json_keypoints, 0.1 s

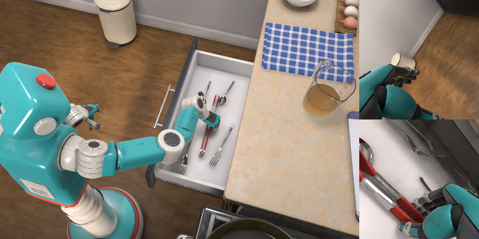R 392 -422 771, 16 5 -99, 1 -100 -5, 16, tips 9 12 83, 14 38 83, 2 37 84, -8 38 80, -18 40 72. L 254 -16 827, -5 0 -100, -100 0 5, 63, tips 10 8 81, 14 -69 82, 3 -70 83, -8 -70 80, -19 -69 68. Camera -179 -458 1843, 45 13 -88, 28 -96 0
{"right": {"points": [373.7, -427.7, 889.5, 392.4, -404.4, 771.9, 392.6, -440.0, 770.3], "thumb": [9.3, 11.8, 82.6], "index": [14.0, 37.6, 83.5], "middle": [2.0, 36.9, 83.8], "ring": [-8.0, 38.3, 80.3], "little": [-17.8, 39.6, 72.3]}, "left": {"points": [260.1, -16.0, 946.8, 212.3, -15.8, 829.1, 295.6, -15.9, 824.8], "thumb": [10.0, 7.6, 81.3], "index": [13.9, -69.4, 82.1], "middle": [2.7, -69.7, 82.7], "ring": [-8.3, -70.3, 80.2], "little": [-18.6, -68.6, 67.6]}}

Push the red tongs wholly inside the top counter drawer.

{"right": {"points": [368.2, -437.8, 890.0, 388.0, -423.0, 772.2, 387.5, -443.5, 771.3], "thumb": [9.3, 17.8, 81.6], "index": [13.8, 35.3, 82.8], "middle": [2.4, 32.9, 81.6], "ring": [-8.0, 38.0, 80.2], "little": [-17.9, 40.1, 71.8]}, "left": {"points": [260.1, -15.9, 946.8, 212.4, -15.8, 829.1, 295.7, -15.8, 824.8]}}
